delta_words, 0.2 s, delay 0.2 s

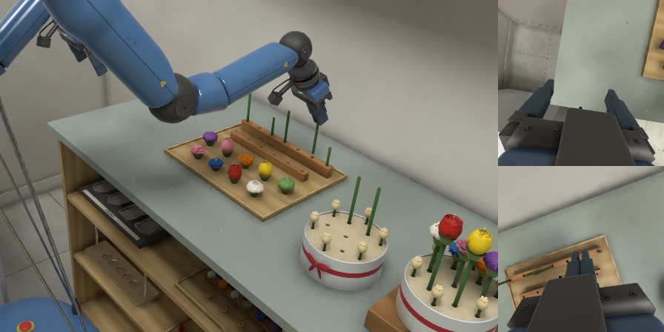R 228 581 1222, 42 86 28, 56 0 -83, 6. L -376 546 1375, 27 91 31, 69 4 -72, 94. Base. Camera 739, 4 52 86, 100 -8 0

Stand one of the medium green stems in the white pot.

R left 9 up 36 near 77 tipaway 0 close 6 L right 0 B500500500
